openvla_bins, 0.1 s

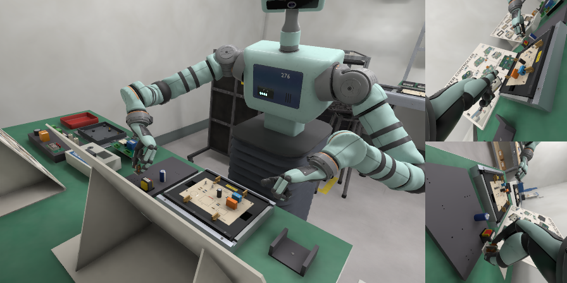R -203 69 718, -36 93 5, 76 32 -56, 9, tips 12 24 105, 13 56 105, 6 37 57. L 159 147 599, -37 92 13, 84 27 48, 0, tips 54 -81 67, 19 -43 63, 4 -43 66. Camera 448, 7 -90 -43

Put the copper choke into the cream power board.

142 128 119 128 128 128 0 128 128 128 128 128 128 128 128 128 128 128 128 128 128 128 0 128 128 128 128 128 128 128 128 128
